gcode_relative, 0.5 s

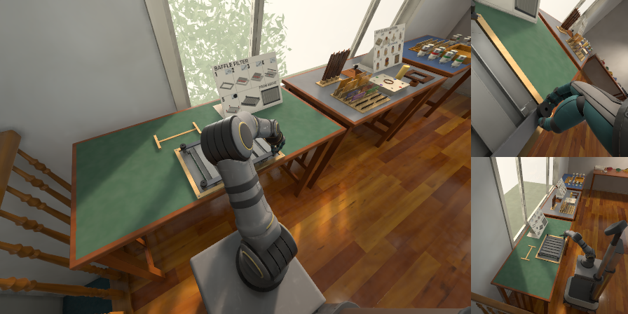R 394 -325 47, -1 3 -100, 17 -98 -3, 21, tips 10 23 104, 20 58 106, 6 55 105. Base. Camera 6 119 651, 56 -33 -76, -51 -86 0

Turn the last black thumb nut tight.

G91 G1 X0.8 Y0.5 Z1.0 A-0.5 B0.0 C-39.4 S4.4
M100 (middle) 0.1 1.0 0.8
